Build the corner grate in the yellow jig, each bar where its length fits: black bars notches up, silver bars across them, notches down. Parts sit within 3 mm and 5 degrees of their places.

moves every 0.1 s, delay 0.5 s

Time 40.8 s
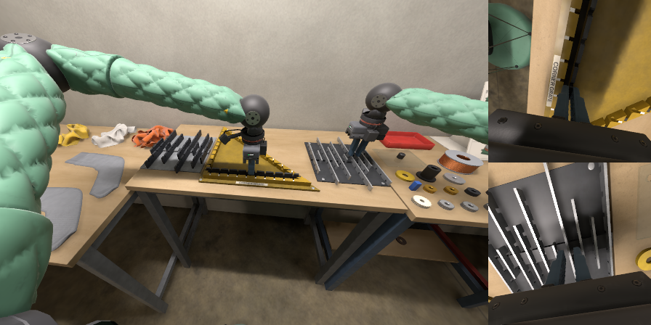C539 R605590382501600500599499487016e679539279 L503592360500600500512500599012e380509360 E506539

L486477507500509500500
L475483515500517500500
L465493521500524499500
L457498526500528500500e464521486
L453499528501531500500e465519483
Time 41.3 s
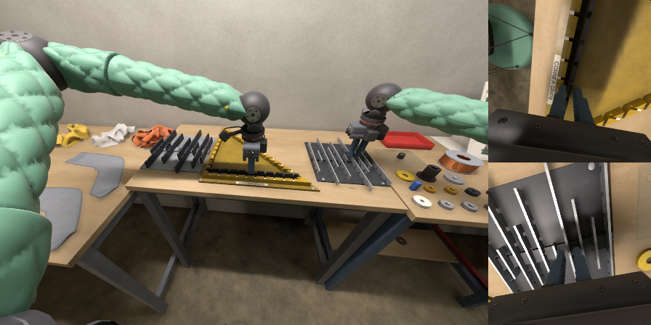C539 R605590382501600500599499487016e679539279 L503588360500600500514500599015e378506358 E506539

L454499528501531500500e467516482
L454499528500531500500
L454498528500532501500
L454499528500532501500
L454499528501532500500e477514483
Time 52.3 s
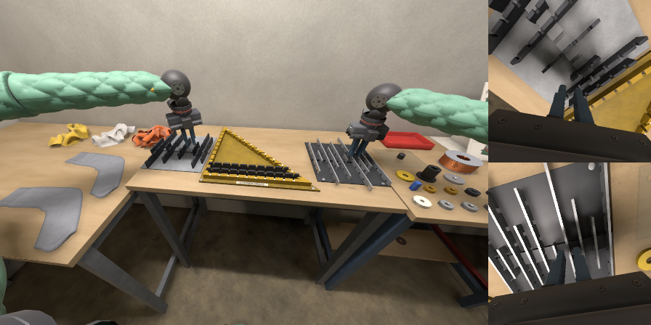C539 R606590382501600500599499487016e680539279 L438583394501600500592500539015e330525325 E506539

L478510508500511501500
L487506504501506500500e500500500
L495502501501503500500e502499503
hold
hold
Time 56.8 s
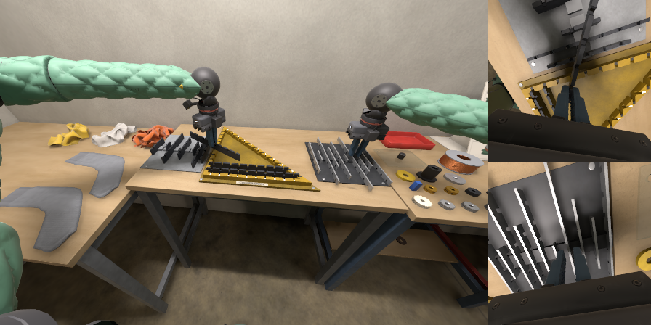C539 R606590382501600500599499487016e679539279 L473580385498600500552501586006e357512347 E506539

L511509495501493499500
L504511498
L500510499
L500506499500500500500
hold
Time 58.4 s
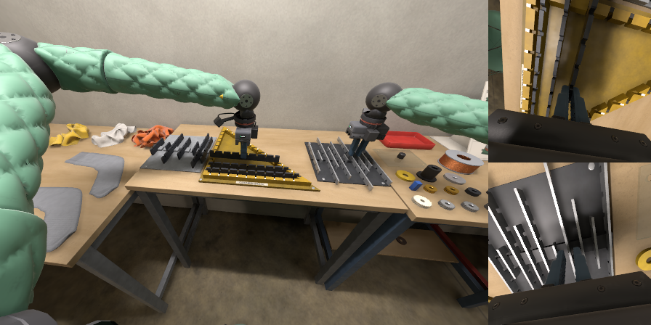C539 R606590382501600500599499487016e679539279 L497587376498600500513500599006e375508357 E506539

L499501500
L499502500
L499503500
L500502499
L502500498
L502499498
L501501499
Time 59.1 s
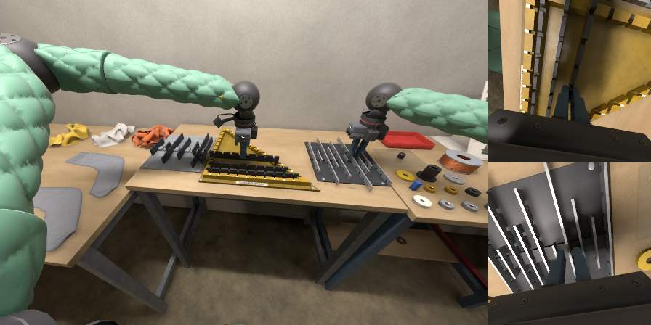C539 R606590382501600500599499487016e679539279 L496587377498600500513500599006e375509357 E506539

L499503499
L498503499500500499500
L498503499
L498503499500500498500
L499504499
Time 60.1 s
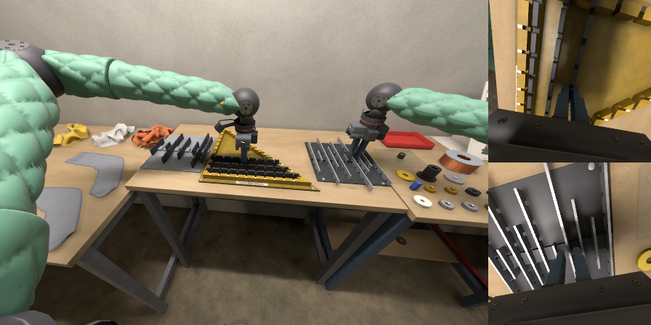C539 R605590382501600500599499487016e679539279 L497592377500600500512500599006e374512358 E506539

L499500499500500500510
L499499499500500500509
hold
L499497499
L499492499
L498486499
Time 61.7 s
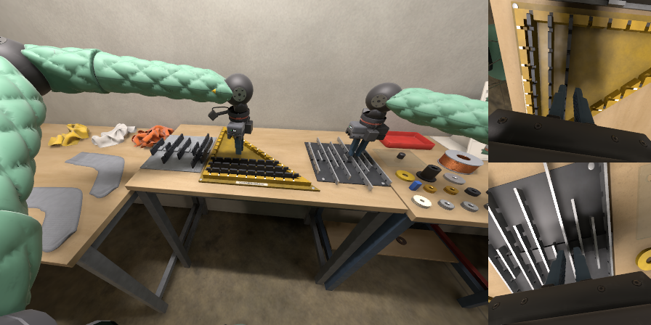C539 R605590382501600500599499487016e679539279 L490583381500600500536500593015e367510354 E506539

L469499514500529500500e484511491
L469499514500529500500
L469499514500529500500
L469499515500529500500
L472501513501527500500
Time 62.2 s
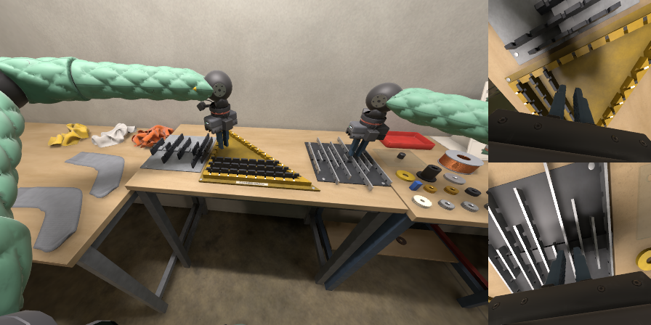C539 R606590382501600500599499487016e679539279 L474583389500600500579500562015e355516347 E506539

L475503512501524500500e491508494
L479507509500520500500
L484509507500516501500
L489509504500511501500
L493506503500506500500
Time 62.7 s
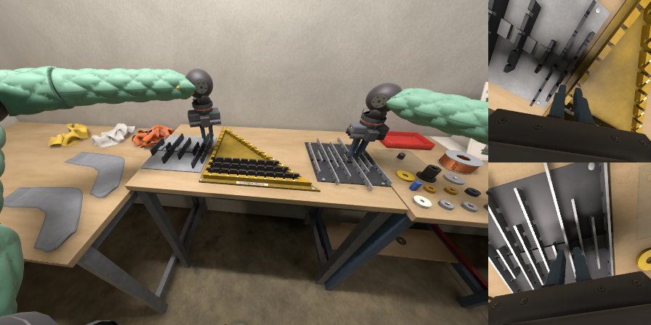C539 R606590382501600500599499487016e680539279 L459583397500600500599500514015e346522341 E506539

hold
hold
hold
hold
hold
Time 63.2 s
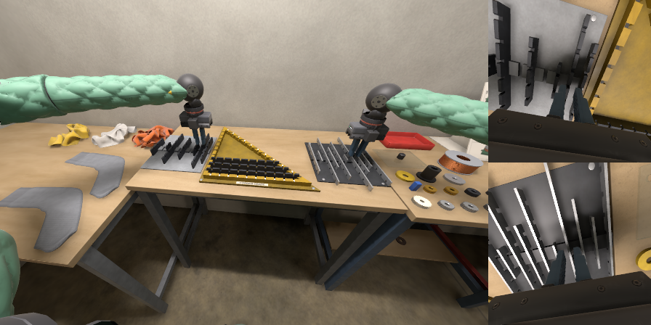C539 R606591382501600500599499487016e680539279 L451588401500600500599500488015e342526338 E506539

hold
L500498499
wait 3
L500505499
L500511499
L499514499
L499512499
L499509499
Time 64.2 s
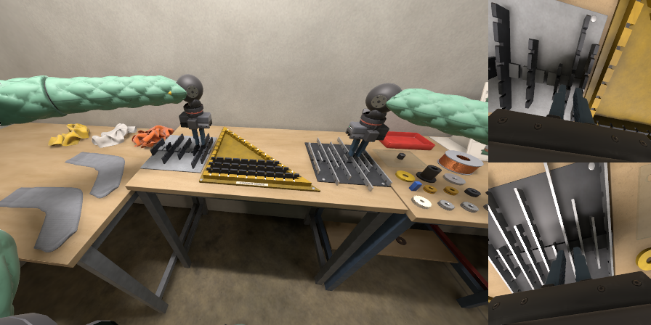C539 R606590382501600500599499487016e680539279 L452588401500600500599500488015e342526338 E506539

L500504499501500500485
hold
hold
L499499499
L499498499
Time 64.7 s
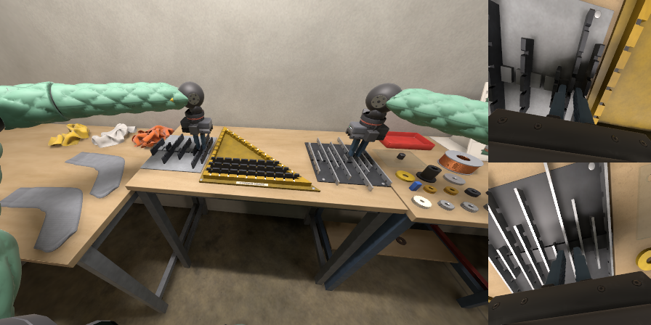C539 R606591382501600500599499487016e680539279 L452594401500600500599500488015e342529339 E506539

L499493499
L499486499
L500476499e506490503
L501468499e505487502
L504469498500496500500e507489504
L508477496500491500500e508492506
L514488494500484500500e513492510
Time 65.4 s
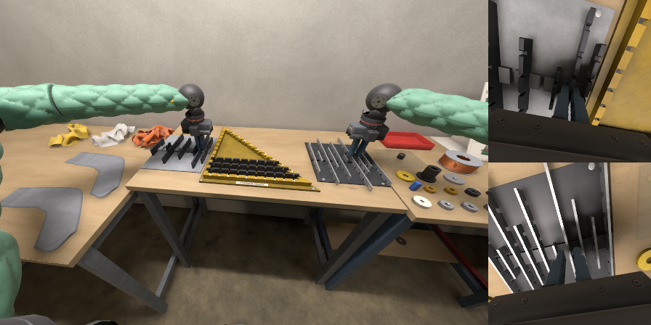C539 R606591382501600500599499487016e680539279 L452594401500600500599500488006e342529339 E506539

L520494492500478500500
L525497490500474500500
L527498489501472500500
L527498488501471500500e522492516
L527498488501470500500e523490516
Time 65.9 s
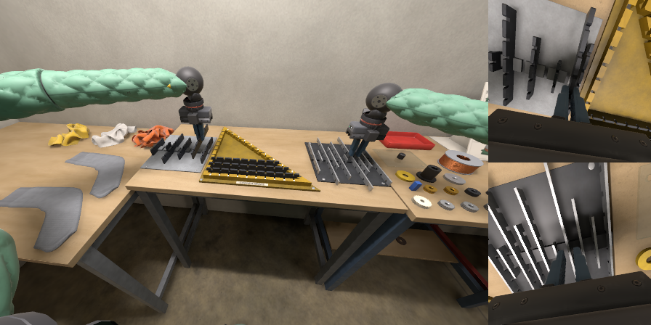C539 R606590382501600500599499487016e680539279 L454581400500600500600500497006e344522339 E506539

L527498489500470500500e524493517
L527498489500470500500e524492516
L527498489500471500500e524491515
L527497489501471500500
L526498489501472500500
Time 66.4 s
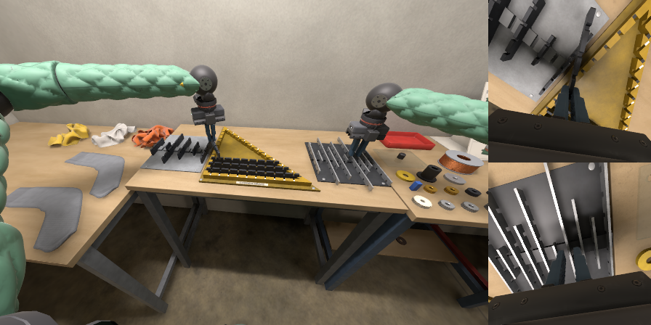C539 R606590382501600500599499487016e680539279 L468580395499600501589501545006e353516345 E506539

L525498489501473500500
L522498491500476500500
L518498492500479500500e521493510
L513501494500484500500
L509504495501490500500
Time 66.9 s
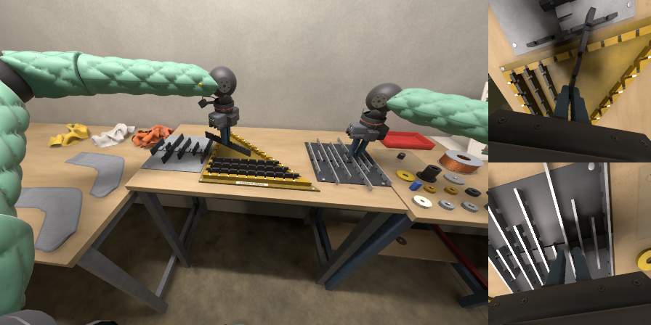C539 R606590382501600500599499487016e679539279 L483580389498600501552500585006e365511352 E506539

L505509497500494500500
L501512498
L499510499
L499506499
hold
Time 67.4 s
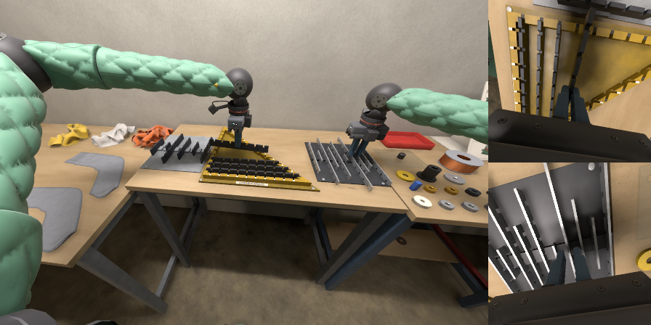C539 R606590382501600500599499487016e679539279 L493581385497600500517500599006e373508356 E506539

hold
hold
hold
hold
L498498499
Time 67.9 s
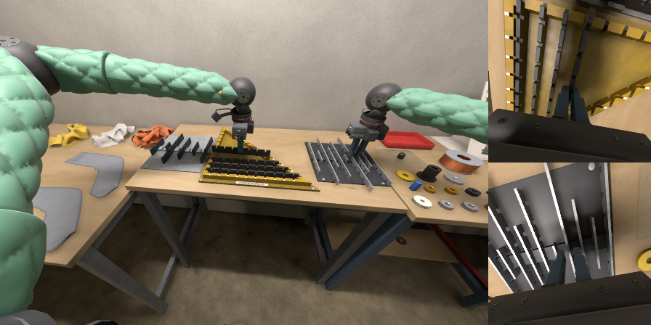C539 R606590382501600500599499487016e679539279 L494587385497600500513501599006e374510357 E506539

hold
L498498499
hold
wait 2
L500500500501499499500
L500502500
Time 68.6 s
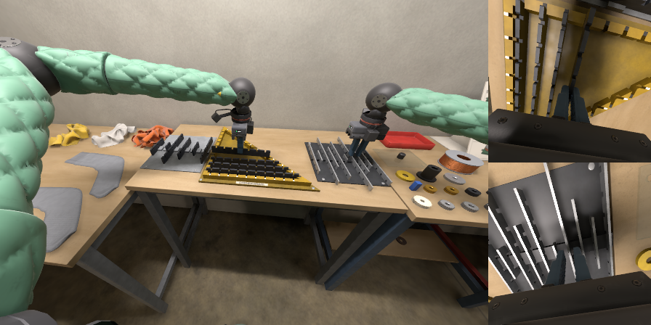C539 R606590382501600500599499487016e679539279 L493587385497600500513500599006e373510357 E506539

L499503499
L500502499
L502500499
L503499499
L501500499
L500503499
L499504499
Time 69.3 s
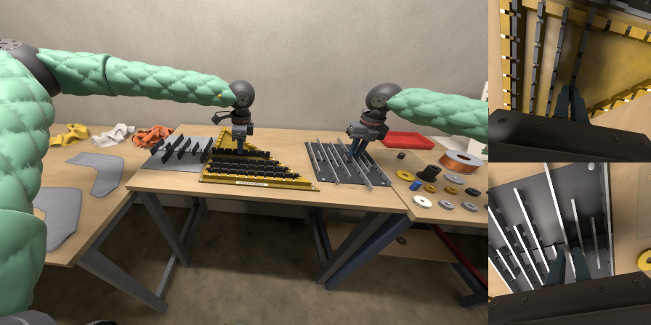C539 R606590382501600500599499487016e679539279 L494589385498600501512500599006e373511357 E506539

L498504499499500499500e503505503
L498503499499500498500e501505502
L498503499500500498500
L498504499
L499504499
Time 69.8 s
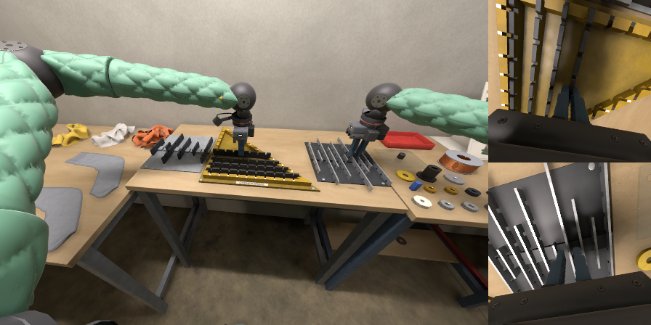C539 R606590382501600500599499487016e679539279 L494590385498600501512500599006e374512358 E506539

L499502499
hold
hold
L499500499500500500510
L499499499500500500509
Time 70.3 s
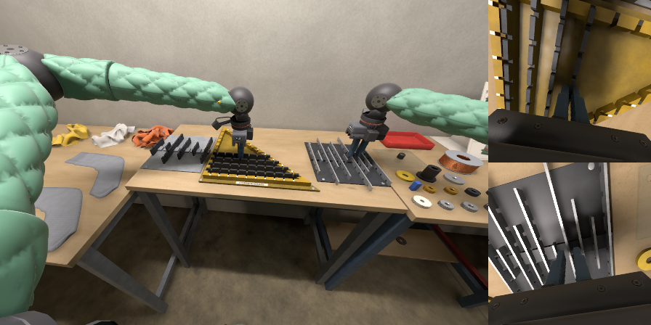C539 R606590382501600500599499487016e679539279 L494594385500600500512500599006e373514358 E506539

L499498499
L499496499
L499491499
L499486499
L497479500500501500500
L492475501500504500500
L482479504500511500500
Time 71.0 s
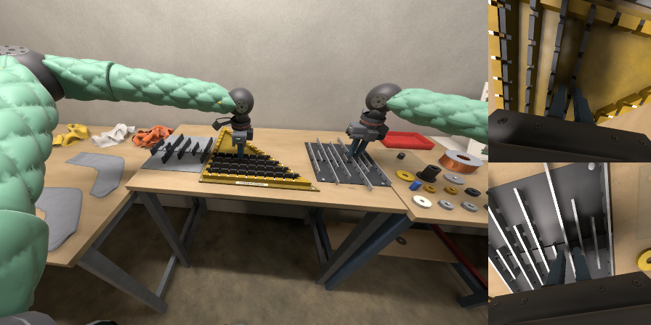C539 R606590382501600500599499487016e679539279 L494594385500600500512500599015e373513358 E506539

L471487506500517500500e480504489
L460494509500523500500e472509485
L453497511500527500500e467513482
L451499511500529500500e467516481
L451499511500529500500e469517481
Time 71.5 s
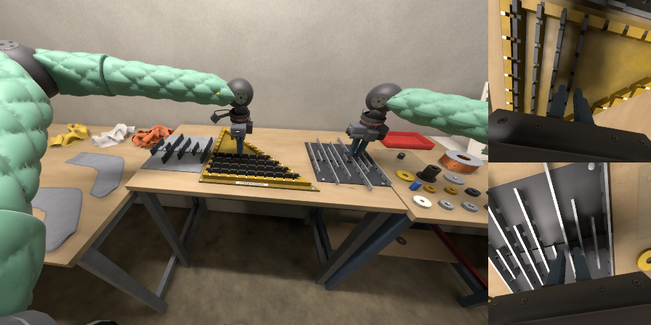C539 R605590382501600500599499487016e679539279 L492585386500600500517500599015e369511355 E506539

L452499511500529500500e470516480
L451499511500530500500e473515480
L451499511500530501500e475514480
L451498512500529501500e476514480
L451499512500529500500e478513480
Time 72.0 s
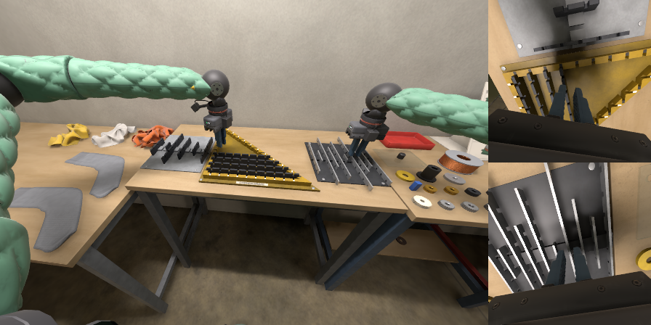C539 R606590382501600500599499487016e680539279 L470582392500600500559500581015e351516344 E506539

L452499511500529500500e479513480
L455501510500528500500e482512482
L460503508500524501500e487509486
L467507507501520501500
L475509506501516500500
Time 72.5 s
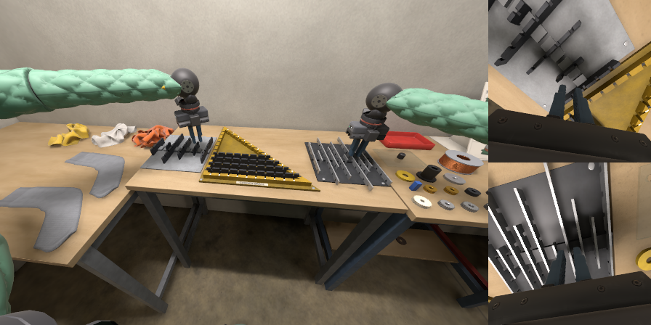C539 R606590382501600500599499487016e680539279 L445583399500600500592500539015e335523331 E506539

L483508504500511500500
L490506502500506500500
L496502500
L499499499500501501500
L500498499
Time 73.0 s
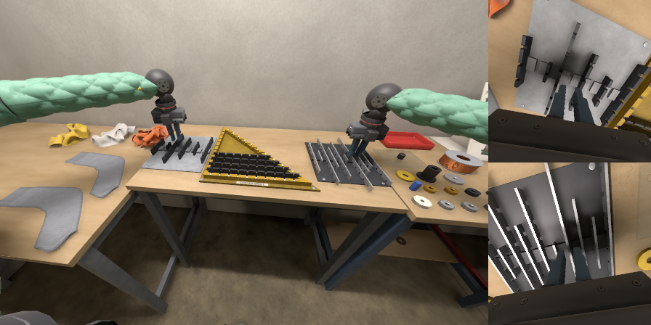C539 R606590382501600500599499487016e680539279 L424585404500600500600500496015e327529322 E506539

L500498499500500500500
L500500499
L500505499
L501510499
L501512499
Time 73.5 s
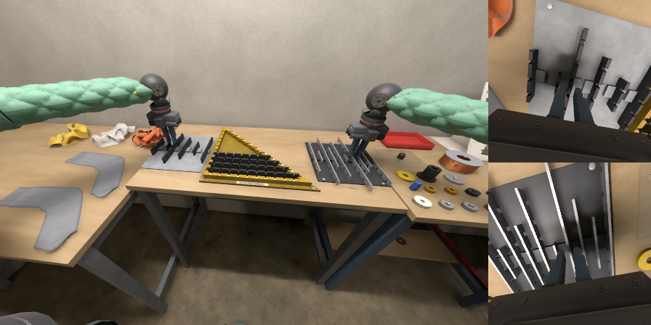C539 R606590382501600500599499487016e680539279 L420588405500600500599500487015e326530321 E506539

L501512499
L500508499
L500504500501500500485
hold
hold
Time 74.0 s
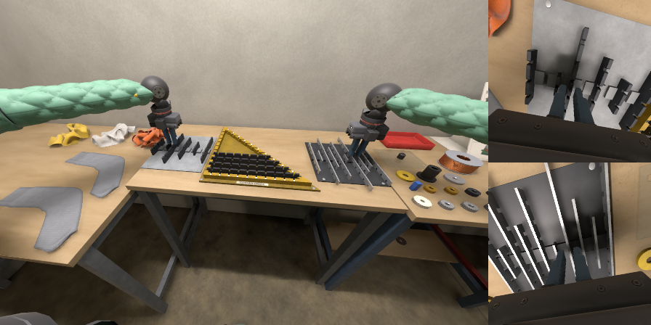C539 R606590382501600500599499487016e680539279 L420590405500600500599500487015e326531321 E506539

hold
L500497499
L500493499
L500486499e504492504
L500475499e504491504
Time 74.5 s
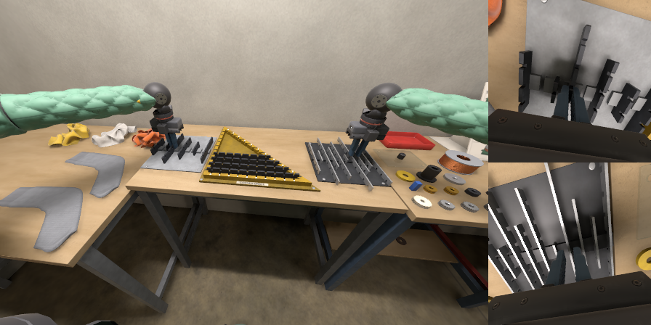C539 R606590382501600500599499487016e680539279 L421594406500600500599500487006e326532321 E506539

L502467498500499500500e505491505
L507470497500496500500e508490508
L514477497500491500500
L525487496500484500500
L535494494500478500500
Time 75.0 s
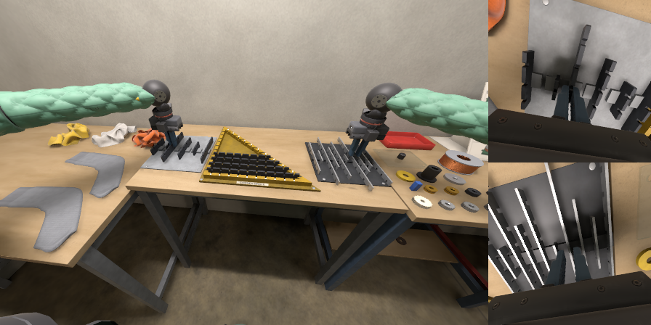C539 R606590382501600500599499487016e680539279 L421590405500600500599500487006e326530321 E506539

L542498493500474501500
L545498492501472501500e527488529
L547497492501471500500e529487529
L547497492501470500500e530487529
L546498492500470500500e532489529
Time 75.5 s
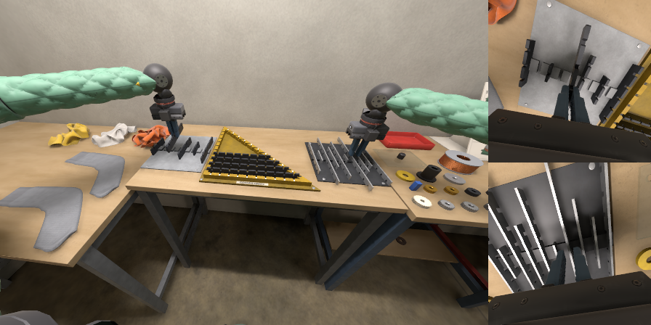C539 R606590382501600500599499487016e680539279 L431580404500600500599500510006e331525326 E506539

L545498492501470500500e533489528
L545498492501470500500e534490527
L546497492501471500500e536489527
L545498492501471500500e538490526
L543498492501472499500e536491523
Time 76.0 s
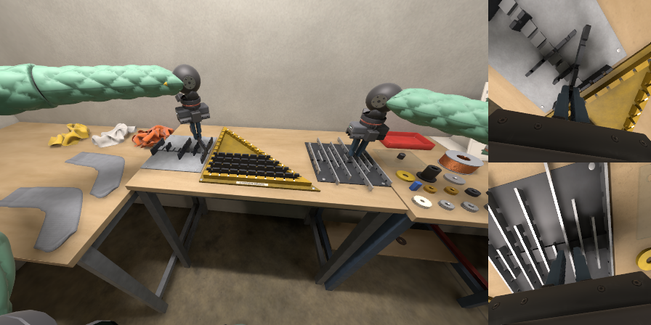C539 R606590382501600500599499487016e680539279 L452581400498600501583501555006e341520336 E506539

L536498493500476499500e533493520
L529498495500480500500e529494517
L522501496500484500500e524497514
L515505496501489500500
L509509497501494500500
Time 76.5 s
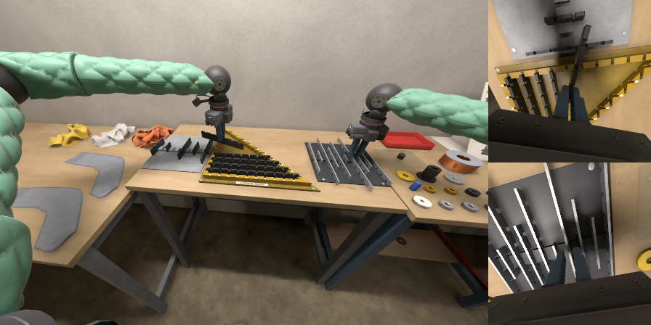C539 R606590382501600500599499487016e679539279 L479580395497600501538500592006e362512351 E506539

L503511498500498500500
L500510499
L499506500500500499500
hold
L499498499
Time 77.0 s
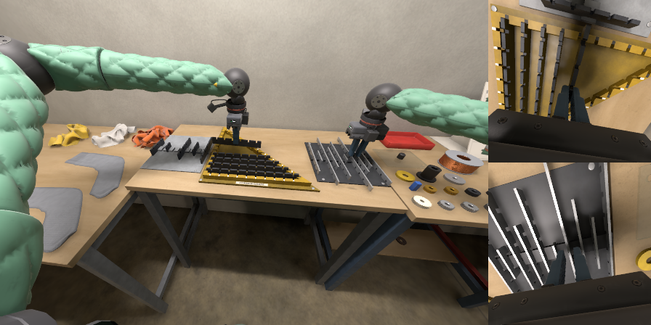C539 R606591382501600500599499487016e679539279 L490583394497600501514500599006e371509355 E506539

hold
hold
L499499499
L499501499
L500502499500499501500
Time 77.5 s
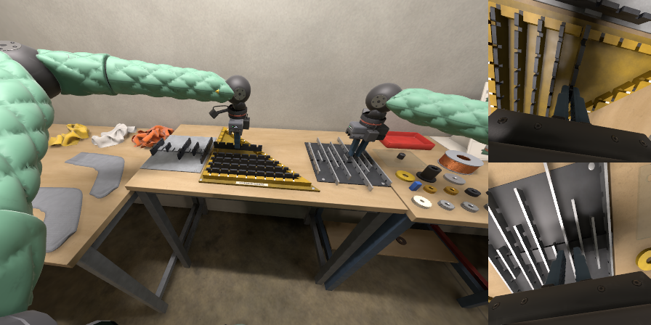C539 R606590382501600500599499487016e679539279 L490587394497600500513500599006e372512357 E506539

L500503499
L500503499
L500502499
L502500499
L502500499
L500502499
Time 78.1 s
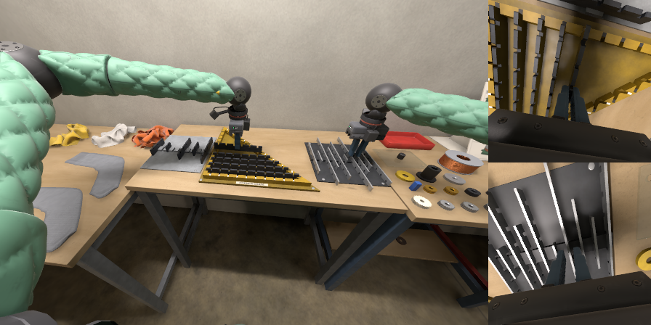C539 R606591382501600500599499487016e679539279 L491588393496600500512500599006e373512357 E506539

L499504499500500498500
L498505499
L498504499500500498500
L499503499500500498500
L499503499
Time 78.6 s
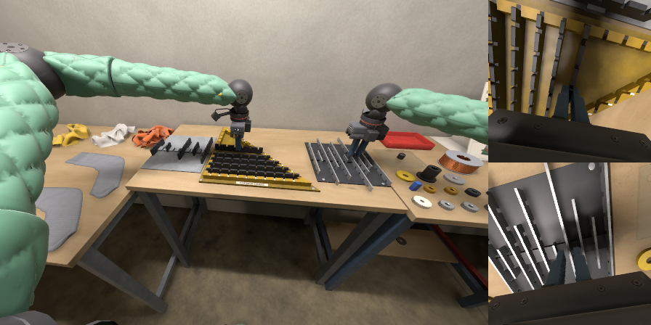C539 R606590382501600500599499487016e679539279 L492590394496600500512500599006e374513358 E506539

L499504499
L499503499
hold
hold
L499500499500500500510
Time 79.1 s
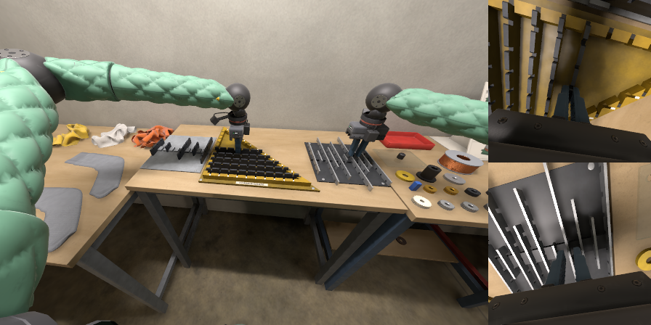C539 R606590382501600500599499487016e679539279 L491593393499600500512500599006e372515358 E506539

L499499499500500500509
Le505499502
L499496499
L499491499
L499485499
L497479499500502500500
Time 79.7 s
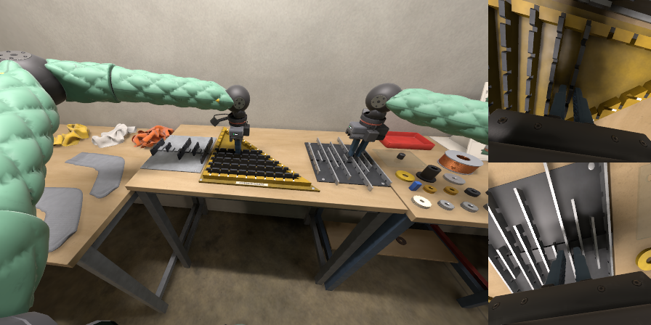C539 R606591382501600500599499487016e679539279 L491594394499600500512500599016e372516358 E506539

L496475500500504500500
L492478501500510500500
L486486502500516500500
L481495502500523500500e489507496
L478498503500528500500e487508495
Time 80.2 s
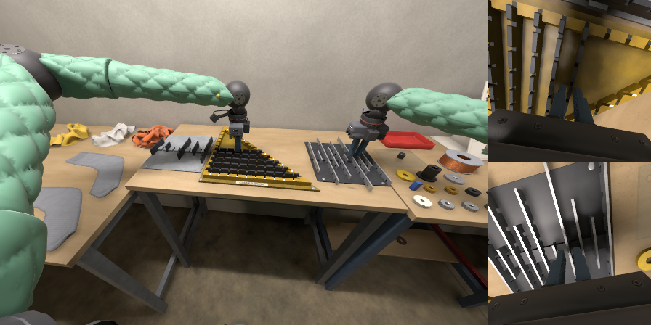C539 R606590382501600500599499487016e679539279 L491588393499600500513500599015e372512357 E506539

L477498503500529500500e485510494
L477498504500529500500e485512494
L477499504500530500500e486512494
L477500503500530500500e487511494
L477499503500529500500e487512494
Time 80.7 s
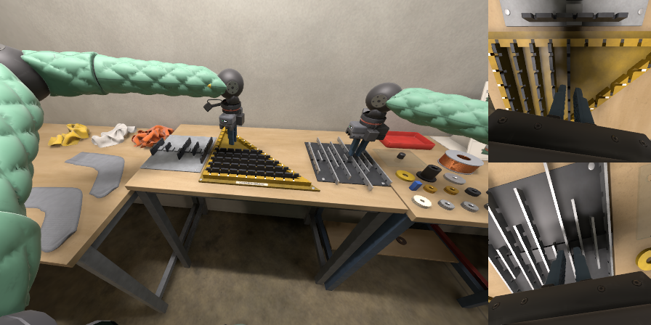C539 R606590382501600500599499487016e679539279 L484583395499600500545500589015e365513353 E506539

L477499503500529500500e488511494
L477499504500530500500e489510494
L477499503500530500500e490509494
L479500503500527500500
L481503502500524500500
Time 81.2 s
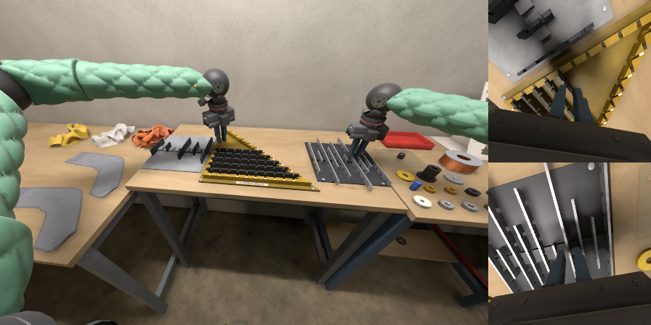C539 R606590382501600500599499487016e679539279 L473583397500600501582500558015e358517349 E506539

L484507502500520500500
L487510501500516501500
L492509501500510501500
L495506500500506500500
L497502500
